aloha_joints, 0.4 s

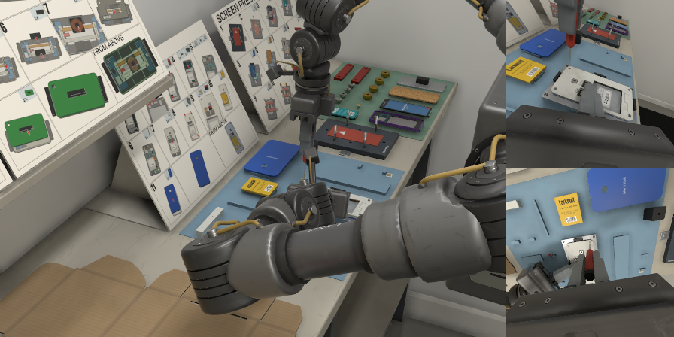R joints 115 32 -125 111 -62 12 -20, 499 -256 109, 0 1 -100, 9 -100 -1, 14. L joints 63 7 -99 98 -9 -23 -112, 440 -209 34, 19 -88 -42, -98 -21 0, 0. Torso joints 704. Base. Camera 17 1048 823, 36 -79 -49, -90 -43 4
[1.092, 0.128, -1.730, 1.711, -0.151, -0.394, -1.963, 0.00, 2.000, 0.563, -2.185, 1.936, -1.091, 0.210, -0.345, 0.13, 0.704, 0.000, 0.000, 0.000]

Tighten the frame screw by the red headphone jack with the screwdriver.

[1.094, 0.126, -1.732, 1.705, -0.164, -0.396, -1.956, 0.00, 2.016, 0.553, -2.205, 1.932, -1.078, 0.225, -1.218, 0.00, 0.703, 0.000, 0.000, 0.000]
